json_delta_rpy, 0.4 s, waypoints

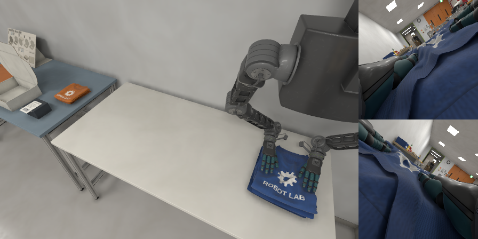R -52 -53 794, 44 -2 -90, 90 -8 44, 29, tips 51 105 75, 27 143 97, 5 154 102, -18 145 97. L -10 128 794, 43 -11 -90, -87 21 -44, 29, tips 51 -104 74, 27 -144 97, 4 -153 102, -17 -145 97. Base. Camera 690 -326 1745, -69 -22 -69, -30 95 0

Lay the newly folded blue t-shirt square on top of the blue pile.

{"right": {"position": {"x": -1.2, "y": -1.7, "z": 15.5}, "rotation": {"roll": 0.1, "pitch": 1.0, "yaw": 0.0}, "grip": 0.26, "thumb": {"thumb_x": 0.0, "thumb_y": 0.0, "thumb_z": -1.0}, "index": {"index_x": -0.3, "index_y": -3.5, "index_z": 3.8}, "middle": {"middle_x": -0.1, "middle_y": -3.9, "middle_z": 4.3}, "ring": {"ring_x": 0.0, "ring_y": -3.5, "ring_z": 3.7}}, "left": {"position": {"x": 2.1, "y": 0.7, "z": 16.3}, "rotation": {"roll": 0.4, "pitch": 0.8, "yaw": 0.1}, "grip": 0.28, "thumb": {"thumb_x": 0.0, "thumb_y": -0.3, "thumb_z": 0.6}, "index": {"index_x": 0.0, "index_y": 2.0, "index_z": 2.0}, "middle": {"middle_x": 0.0, "middle_y": 1.0, "middle_z": 2.0}, "ring": {"ring_x": -0.2, "ring_y": -0.1, "ring_z": 0.0}}}
